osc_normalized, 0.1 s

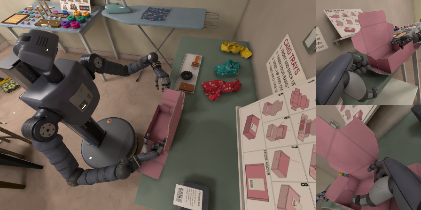R 553 -81 868, 2 100 -4, 100 -2 0, 49, tips 27 4 125, 19 92 126, 6 44 70, -10 41 62, -21 40 57. L 490 245 877, 14 -61 -78, -73 46 -50, 49, tips 15 -16 124, 21 -79 125, 4 -80 124, -12 -82 121, -27 -83 111. Base. Camera 678 -343 1605, -19 53 -83, 96 27 -6

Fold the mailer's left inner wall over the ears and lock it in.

[0.000, 0.000, 0.000, 0.000, 0.000, 0.000, -0.04, 0.001, -0.009, 0.000, 0.000, 0.000, 0.000, 0.000, 0.000, 0.000, 0.000, 0.000, 0.000, 0.000, 0.000, 0.000, 0.023, -0.054, 0.045, 0.051, -0.058, -0.086, 0.49, -0.007, 0.067, 0.013, 0.003, -0.035, 0.006, -0.003, -0.020, 0.004, 0.000, 0.000, 0.000, 0.000, 0.000, 0.000, 0.000, 0.000, 0.000]
